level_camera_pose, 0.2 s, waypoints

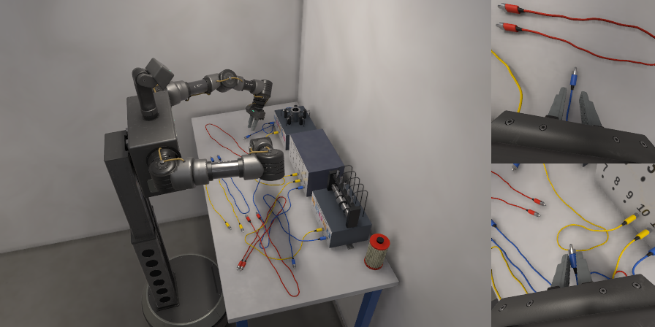R 24 1297 1374, 8 89 45, 98 0 -18, 13. L -25 1351 1799, -29 93 -21, -58 0 82, 26. Base. Camera 1413, -3 67 74, 100 4 0
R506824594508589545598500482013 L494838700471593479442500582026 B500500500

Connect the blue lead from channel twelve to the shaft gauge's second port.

R512821586516589543594500466000
